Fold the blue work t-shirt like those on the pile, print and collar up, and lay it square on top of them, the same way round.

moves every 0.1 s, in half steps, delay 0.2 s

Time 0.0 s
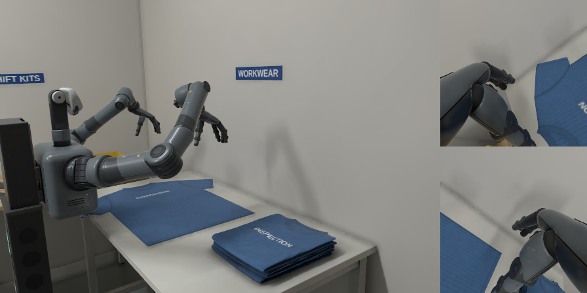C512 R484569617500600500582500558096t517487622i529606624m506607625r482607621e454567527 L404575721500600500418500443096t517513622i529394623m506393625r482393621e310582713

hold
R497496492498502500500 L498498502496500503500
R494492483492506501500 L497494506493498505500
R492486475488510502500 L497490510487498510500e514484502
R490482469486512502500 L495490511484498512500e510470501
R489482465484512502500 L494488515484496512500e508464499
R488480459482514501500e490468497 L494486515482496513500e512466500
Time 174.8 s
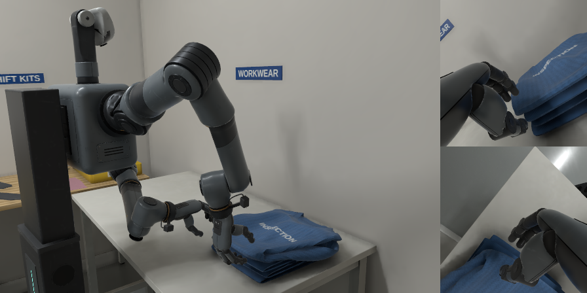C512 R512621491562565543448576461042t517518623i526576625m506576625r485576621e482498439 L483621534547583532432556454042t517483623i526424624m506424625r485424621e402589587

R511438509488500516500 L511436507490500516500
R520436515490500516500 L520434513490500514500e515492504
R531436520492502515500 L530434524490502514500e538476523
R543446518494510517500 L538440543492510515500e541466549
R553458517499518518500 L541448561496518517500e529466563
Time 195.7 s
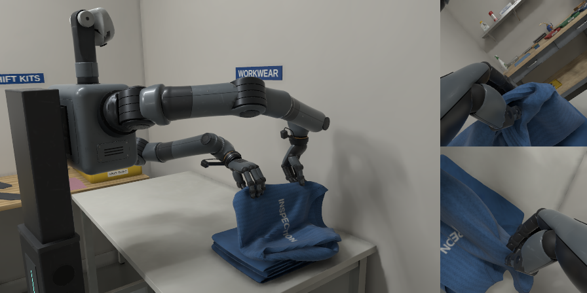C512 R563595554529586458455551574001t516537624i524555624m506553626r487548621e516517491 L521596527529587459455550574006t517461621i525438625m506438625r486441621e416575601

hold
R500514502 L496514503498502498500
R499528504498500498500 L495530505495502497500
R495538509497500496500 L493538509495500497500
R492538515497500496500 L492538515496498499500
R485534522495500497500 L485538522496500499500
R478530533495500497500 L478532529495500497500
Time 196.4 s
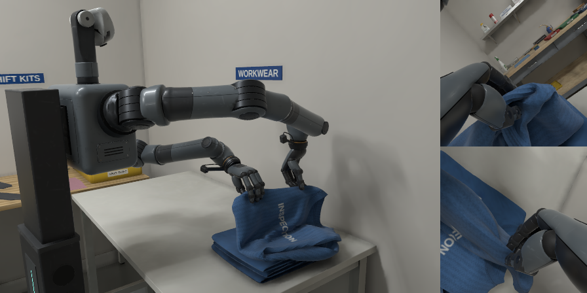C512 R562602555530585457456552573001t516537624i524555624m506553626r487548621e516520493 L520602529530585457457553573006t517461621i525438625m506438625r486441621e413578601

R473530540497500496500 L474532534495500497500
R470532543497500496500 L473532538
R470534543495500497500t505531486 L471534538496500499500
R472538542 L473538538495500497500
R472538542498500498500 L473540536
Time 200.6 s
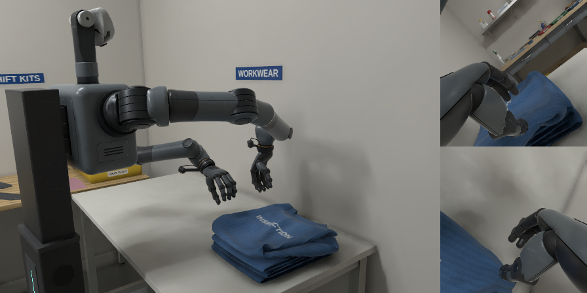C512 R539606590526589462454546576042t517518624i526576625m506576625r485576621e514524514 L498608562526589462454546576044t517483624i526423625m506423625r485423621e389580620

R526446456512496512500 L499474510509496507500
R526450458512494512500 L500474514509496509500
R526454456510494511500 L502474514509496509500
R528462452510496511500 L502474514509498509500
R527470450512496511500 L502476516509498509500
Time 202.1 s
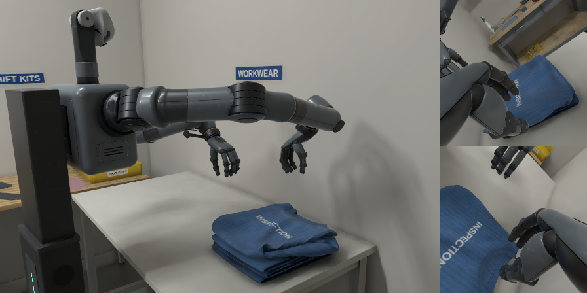C512 R561581550510599494437511577042t517518624i526576625m506576625r485576621e514520477 L500589576508599489438513577044t517483624i526423625m506423625r485423621e400564630

R531492433508496503500 L514478530509496507500
R531494433508496503500 L515480532509494507500
R533496433508496503500 L515480532507494507500
R532496437506496503500 L513480533507494507500
R519498461 L507488521
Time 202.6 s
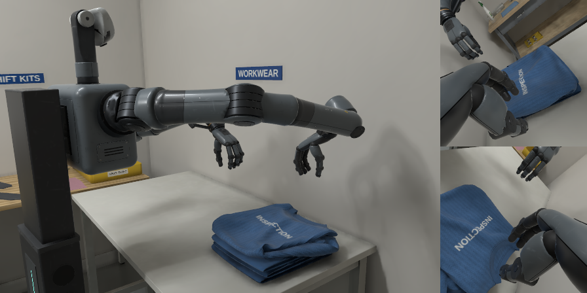C512 R570579532508600503434503575042t517518624i526576625m506576625r485576621e512521472 L503583584502600497434503575044t517483624i526423625m506423625r485423621e405558632

R504500487500498500500
L498500502502500500500
hold
L500500500
R500508500e500504500 L500508498e500506500
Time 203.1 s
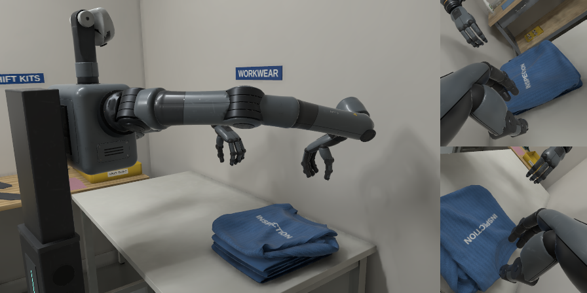C512 R572579527507600504433501574042t517518624i526576625m506576625r485576621e512522472 L504582587500600500432500574044t517483624i526423625m506423625r485423621e406556632

R502522500e500518500 L500522498e500520500
R500538500e500534500 L500538500e500536500
R500550500e500544498 L502550500e500544500
R500552500e500548498 L502552500e500548498
R500546500e500544500 L500544500e500544500
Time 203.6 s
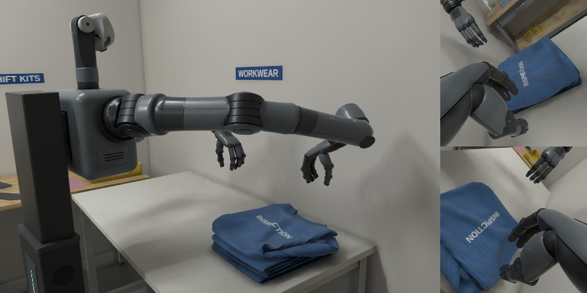C512 R572587527507600504433502574042t517518624i526576625m506576625r485576621e512528472 L504589587500600500432500574044t517483624i526423625m506423625r485423621e406562632

R500544500e500542500 L498544500e500544500
R500542500e500544498 L498544500e500544500
R498538500e500542498 L500540500e500542500
R498540500e500542498 L500540500e502540500
R500536500e500538498 L500534500e502538500
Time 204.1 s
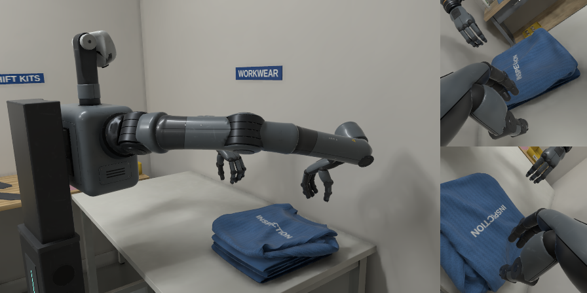C512 R572599527507600504433502574042t517518624i526576625m506576625r485576621e512540472 L504602587500600500432500574044t517483624i526423625m506423625r485423621e406574632

R500524500e500530498 L500522500e502532502
hold
L498500500
hold
hold
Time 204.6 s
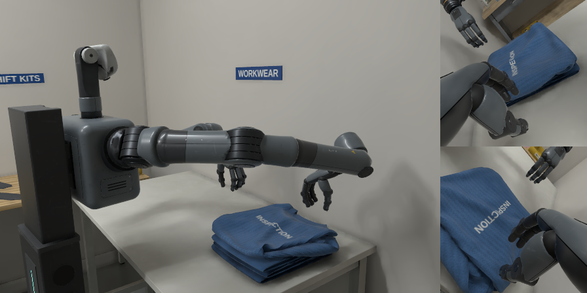C512 R572604527507600504433501574042t517518624i526576625m506576625r485576621e512546472 L504606587500600500432500574044t517483624i526423625m506423625r485423621e406580632

hold
R513502476502504500500t500496500i500504500m500504500r500504500 L490508499500502500500t500504500i500496500m500496500r500496500
R526502452504508497500t500490500i501509500m500510500r499510500 L478512499500504500500t500510500i501491500m500490500r499490500
R528504442504510497500t500485500i501514500m500515500r499515500 L473514498500506500500t500515500i501486500m500485500r499485500
R527506446504508497500t500482500i502517500m500517500r499516500 L475514497500506500500t500518500i502484500m500483500r498483500
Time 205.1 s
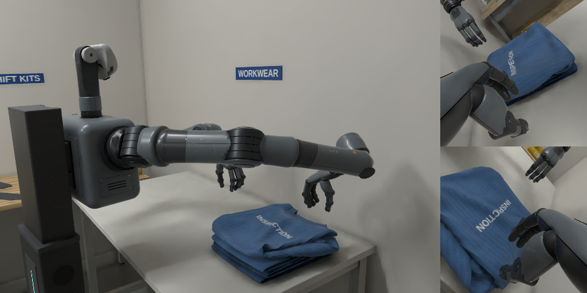C512 R575604522508600505435501576049t517514624i527580625m506580625r484580621e512547471 L502608587500600500433500575051t517487624i527419625m506419625r484419621e404581633

R525510450502508498500t500484500i502518500m500518500r498517500 L477516497500506500500t500515500i502482500m500482500r499486500
R524514454502508498500t500484498i501513499m500517499r499514500 L480518499500506502500t500515498i501485499m500484500r499488500
R521516459502508498500t500489498 L480518501
R519516459504508497500i500504499m500505500r499506500 L482518499500504500500r499494500
R517516461503508495500 L483518496498506500500r500495500
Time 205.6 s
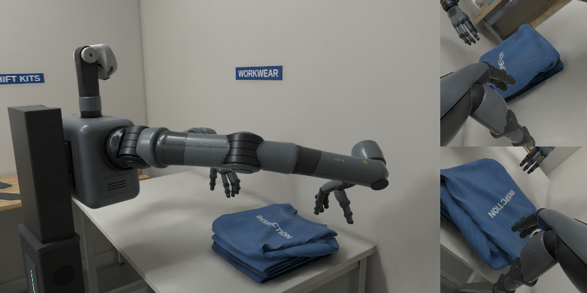C512 R582607509510599508441500581096t517490623i529601625m506606624r482604621e512550470 L496612586500600500437500578096t517510623i529395624m506394625r482398621e399584634

R515518466503508495500 L485520496498506500500
R514520470502508498500 L490520497500504500500i500498499
R510524472502508498500 L490522497
R509524475502508498500 L492522497500502500500
R507526477502508498500 L491522495500504500500
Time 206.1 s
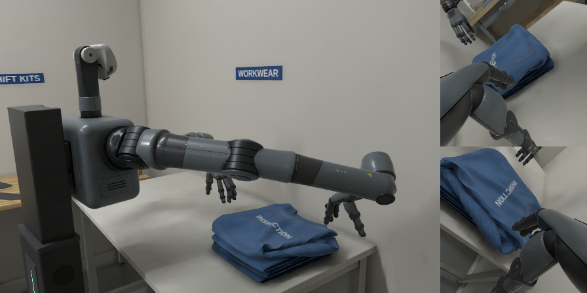C512 R586613500513599510447499585096t517487622i529604624m506607625r482607621e511555470 L493618585500600500440500580096t517513622i529397625m506393625r482393621e396586634

R505532479502508500500 L491522495
R503542481502508500500 L493522495
R502546488500508500500 L494524497500502500500
R501548492500506500500 L493524495
R499548494500504500500 L494526497
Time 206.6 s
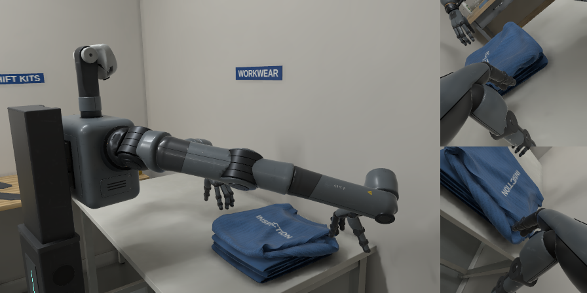C512 R587622495514598510454497589096t517487622i529604624m506607625r482607621e511561470 L491624584500600500442500582096t517513622i529398625m506393625r482393621e394589633

R498546500 L496526499
R498536502e501536534 L498520498500502500500
R500526502e499524522 L498514498
R501518506500498500500e499506506 L498512500
R501518504e502492500 L498512500
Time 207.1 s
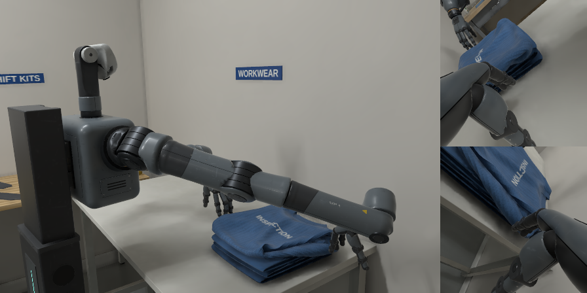C512 R587633495514598510456497590096t517487622i529604624m506607625r482607621e511570477 L490629584500600500443500582096t517513622i529398625m506393625r482393621e393591632

R502516498e500490500 L498510500
R503510490500502498500e501494496 L500506498
hold
hold
hold
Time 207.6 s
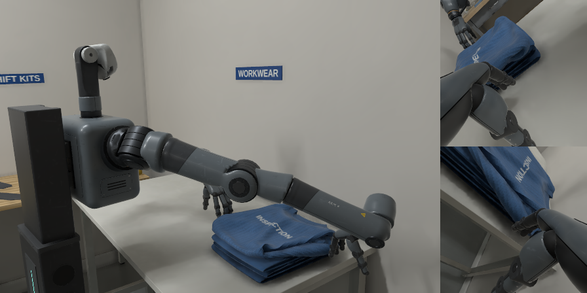C512 R587636495515598511456497590096t517487622i529604624m506607625r482607621e511569476 L490632584500600500443500582096t517513622i529398625m506393625r482393621e393592632

hold
hold
R500500502 L498498502
hold
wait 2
R498502502
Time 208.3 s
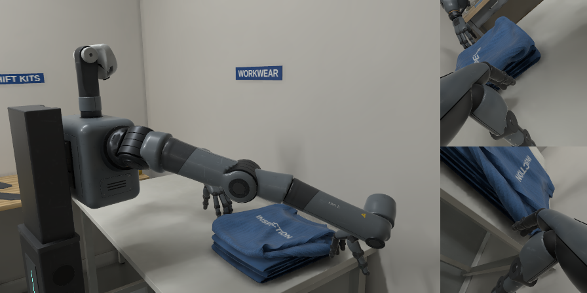C512 R587636495515598510456497590096t517487622i529604624m506607625r482607621e511569477 L490631584500600500443500582096t517513622i529398625m506393625r482393621e393591632

R497504506500498500500 L503500495
R495508509e495520505 L505500493
R497510505500500500500e493526507 L505500493
R493514495500504502500e496514499 L505500493
R489514493501504504500e500486486 L505500491
R490504503500502500500e504466469 L505500491
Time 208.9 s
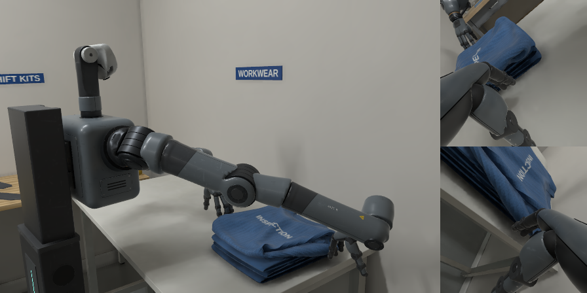C512 R586639496514599510456497590096t517487622i529604624m506607625r482607621e510573477 L491631582500600500443500582096t517513622i529398625m506393625r482393621e394591631

R496494515500498498500e500464474 L505500491
R499488518e501468480 L505498493
R494494517e500478484 L505500495
R494498513 L505500495
R493500509 L503500494
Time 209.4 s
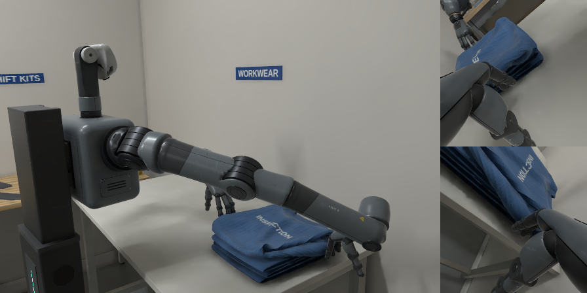C512 R585638498514598510456497590096t517487622i529604624m506607625r482607621e510565472 L492631580500600500443500582096t517513622i529398625m506393625r482393621e396592630

R493498509 L503498492
R493496507 L503500492
R493496509 L505500493
R493496507 L505500493
R493494507 L505498493
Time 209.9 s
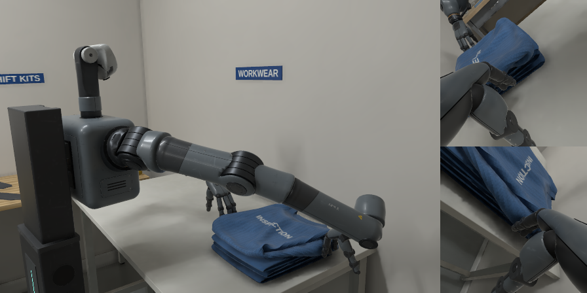C512 R583638501514598510456497590096t517487622i529604624m506607625r482607621e510561469 L493631578500600500443500582096t517513622i529398625m506393625r482393621e397592629

R493494507 L503498494
R495494509 L503498494
R495494509 L503500494
R495492509 L505500493
R493490509 L505498495
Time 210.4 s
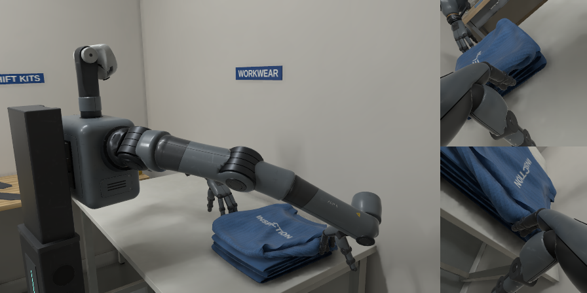C512 R582637503514598510456497590096t517487622i529604624m506607625r482607621e510558467 L494631577500600500443500582096t517513622i529398625m506393625r482393621e399592629

R493490507i500503499 L503498495
R495490507i500502499 L503498495
R495490507 L503498494
R495490509i500503499m500501499 L503498494
R495490509 L503498495
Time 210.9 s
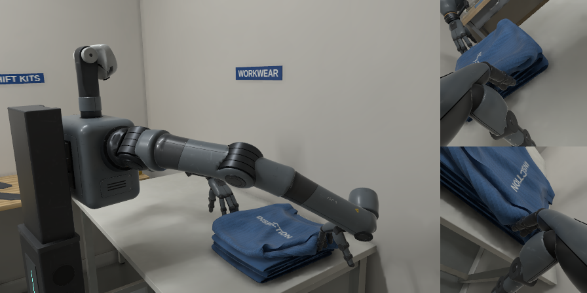C512 R580634505514599510456497590096t517487622i529604624m506606625r482607621e509555465 L496631575500600500443500582096t517513622i529398625m506393625r482393621e400592628

R495490509i500504499 L503498495
R495492507 L503500495
R493496509 L503500494
R491498509 L503500494
R491498511i500504498 L505500493
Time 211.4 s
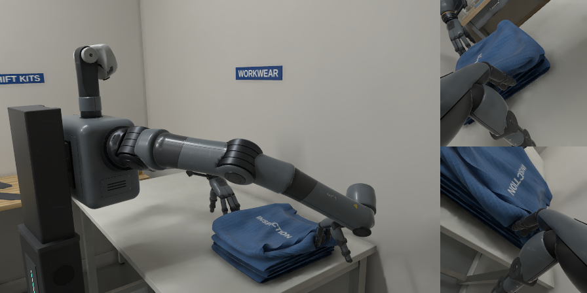C512 R579632507514598510456497590096t517487622i529605624m506607624r482607621e509553463 L497631573500600500444500583096t517513622i529398625m506393625r482393621e401592627

R491498511 L505500493
R495500509i501505498
Rm500500501
Ri501506498
R500500500
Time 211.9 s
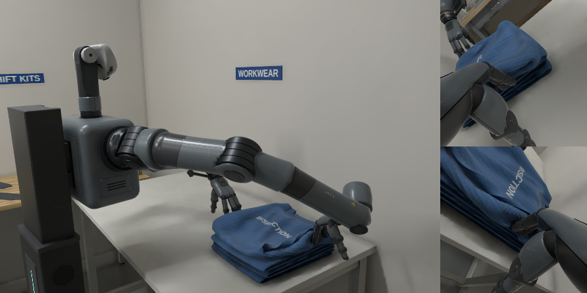C512 R578632509514599510456497590096t517487622i529606623m506607624r482607621e508552463 L498631572500600500443500582096t517513622i529398625m506393625r482393621e403592626

L500500498
R500500498
Ri500499500
L502500498
Ri500498501
Ri500498501m500500499 L500500498
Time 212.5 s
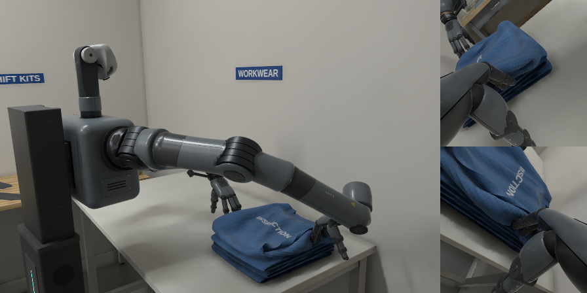C512 R578631509514598510456497590096t517487622i529608622m506607625r482607621e508552463 L498631572500600500443500582096t517513622i529398625m506393625r482393621e403592626

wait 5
Ri500499500
hold
hold
hold
hold
Ri500499500
hold
Ri500499500
R500500502i500500501
hold
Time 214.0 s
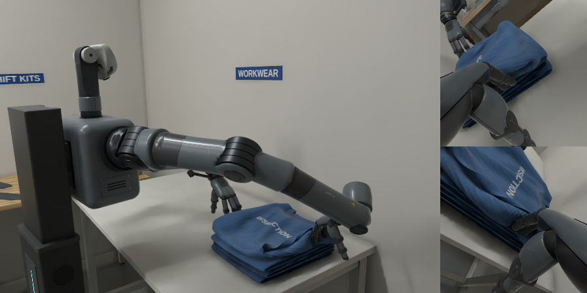C512 R578632508514599510456497590096t517487622i529605623m506607624r482607621e508552463 L498631572500600500443500582096t517513622i529398625m506393625r482393621e403592626

Ri500501500
Rm500500501
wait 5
Rm500500499
hold
hold
hold
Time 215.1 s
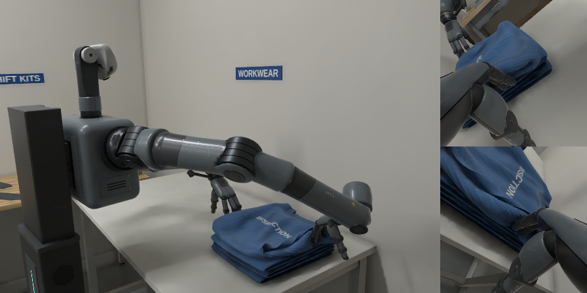C512 R578631509514599510456497590096t517487622i529606623m506607625r482607621e508552463 L498631572500600500443500582096t517513622i529398625m506393625r482393621e403592626

hold
Rm500500501
hold
R500500498
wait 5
Rm500500499
hold
hold
hold
hold
Rm500500501
hold
hold
Ri500499500
hold
R498500502
Ri500501500m500499500
R500500500
hold
